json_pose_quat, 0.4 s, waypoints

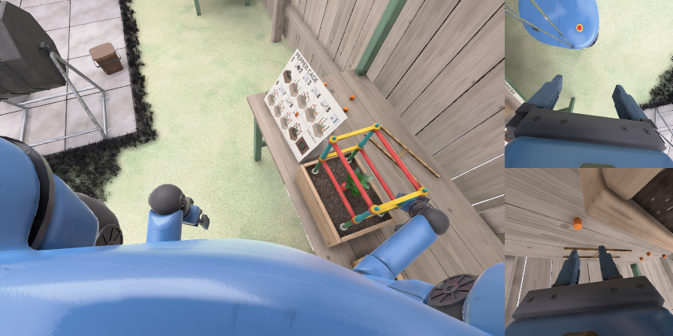R 465 -508 797, 60 -20 -78, 32 95 0, 37. L 212 238 885, 0 0 -100, 0 100 0, 94. Base. Camera 92 12 1603, 43 9 -90, 19 -98 0
{"right": {"position": [0.465, -0.508, 0.797], "rotation": [0.329, 0.150, 0.931, -0.054], "gripper": 0.037}, "left": {"position": [0.212, 0.238, 0.885], "rotation": [0.000, 0.000, 1.000, 0.000], "gripper": 0.094}, "base": [0.000, 0.000, 0.000]}

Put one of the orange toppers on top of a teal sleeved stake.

{"right": {"position": [0.475, -0.522, 0.778], "rotation": [0.343, 0.105, 0.933, -0.038], "gripper": 0.040}, "left": {"position": [0.212, 0.238, 0.884]}}
